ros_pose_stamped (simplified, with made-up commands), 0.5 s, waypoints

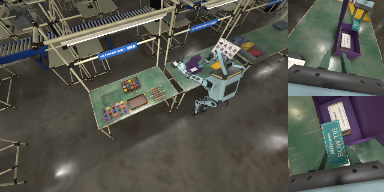R 540 -138 917, 2 43 -90, 100 -6 -1, 54. L 665 210 1006, -1 -77 -63, -100 0 2, 30. Base. Camera -491 1517 2548, 48 -19 -85, -43 -90 -4
right_pose: {position: {x: 0.5403, y: -0.1381, z: 0.9173}, orientation: {x: -0.711, y: -0.667, z: -0.159, w: 0.155}}
right_gripper: {position: 0.0540}
left_pose: {position: {x: 0.6651, y: 0.2102, z: 1.0062}, orientation: {x: 0.643, y: -0.635, z: 0.298, w: 0.306}}
left_gripper: {position: 0.0298}
base: {forward: 0.0000, left: 0.0000, turn_left: 0.000}

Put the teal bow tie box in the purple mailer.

right_pose: {position: {x: 0.5825, y: -0.0337, z: 0.9010}, orientation: {x: -0.683, y: -0.695, z: -0.154, w: 0.162}}
right_gripper: {position: 0.0521}
left_pose: {position: {x: 0.6649, y: 0.2102, z: 1.0063}, orientation: {x: 0.643, y: -0.635, z: 0.298, w: 0.307}}
